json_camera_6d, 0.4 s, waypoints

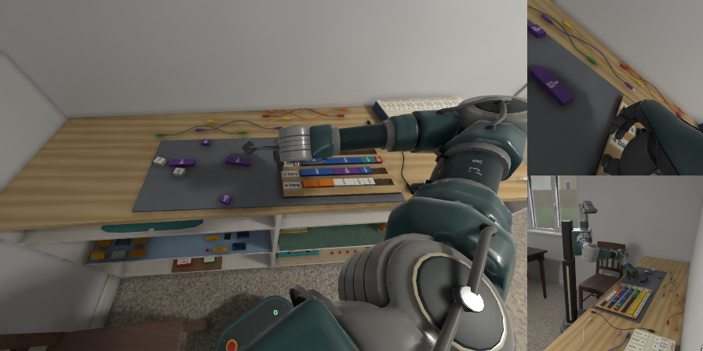R 50 -40 636, 0 57 82, -3 -82 57, 29, tips 15 25 124, 24 69 125, 6 69 125, -10 40 66, -21 39 59. Base. Head -32 52. Camera 543, 0 -61 -79
{"arm": {"position": [0.050, -0.040, 0.636], "rotation": [-0.999, 0.029, -0.016, -0.033, -0.819, 0.573], "gripper": 0.029, "thumb": [0.015, 0.025, 0.124], "index": [0.024, 0.069, 0.125], "middle": [0.006, 0.069, 0.125], "ring": [-0.010, 0.040, 0.066], "little": [-0.021, 0.039, 0.059]}, "base": [0.000, 0.000, 0.000], "head": [-0.558, 0.910]}

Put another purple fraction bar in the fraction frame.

{"arm": {"position": [-0.095, -0.056, 0.649], "rotation": [-0.999, 0.030, -0.017, -0.034, -0.819, 0.573], "gripper": 0.029, "thumb": [0.015, 0.025, 0.124], "index": [0.024, 0.069, 0.125], "middle": [0.006, 0.069, 0.125], "ring": [-0.010, 0.040, 0.065], "little": [-0.021, 0.039, 0.059]}, "base": [0.000, 0.000, 0.000], "head": [-0.557, 0.910]}
